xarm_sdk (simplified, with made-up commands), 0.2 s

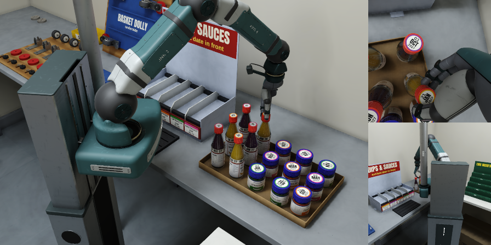R 482 295 165, 0 -60 -80, 0 80 -60, 33, tips 15 20 124, 24 67 125, 6 70 125. Base. Camera 390 -868 963, -14 80 -58, 99 15 -3
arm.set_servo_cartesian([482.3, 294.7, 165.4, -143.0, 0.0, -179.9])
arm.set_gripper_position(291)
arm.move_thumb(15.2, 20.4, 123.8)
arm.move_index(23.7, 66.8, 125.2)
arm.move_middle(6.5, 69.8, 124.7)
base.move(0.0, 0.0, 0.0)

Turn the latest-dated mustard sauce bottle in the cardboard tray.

arm.set_servo_cartesian([481.8, 296.2, 165.3, -142.9, -0.1, -179.9])
arm.set_gripper_position(147)
arm.move_thumb(16.2, 31.4, 122.8)
arm.move_index(22.7, 59.9, 123.4)
arm.move_middle(5.7, 63.0, 122.9)
